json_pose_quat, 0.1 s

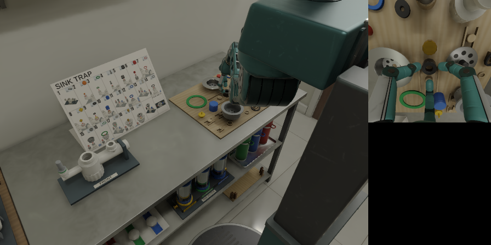R 521 -398 53, -1 0 -100, -89 46 1, 43, tips 0 -29 152, 26 15 152, -26 15 152. Base. Camera -164 406 783, 58 -45 -68, -62 -78 -2
{"arm": {"position": [0.521, -0.398, 0.053], "rotation": [0.002, 0.518, -0.855, -0.002], "gripper": 0.043, "thumb": [0.000, -0.029, 0.152], "index": [0.026, 0.015, 0.152], "middle": [-0.026, 0.015, 0.152]}, "base": [0.000, 0.000, 0.000]}

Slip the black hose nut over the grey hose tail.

{"arm": {"position": [0.522, -0.398, 0.053], "rotation": [0.002, 0.519, -0.855, 0.001], "thumb": [0.000, -0.030, 0.152]}}
